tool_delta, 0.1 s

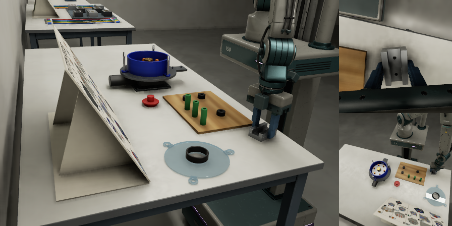R 282 413 801, 0 100 0, 62 0 -78, 44. Base. Camera 431, 2 42 91, 100 -4 0

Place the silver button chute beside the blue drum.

R501497489500500500490 B500500500
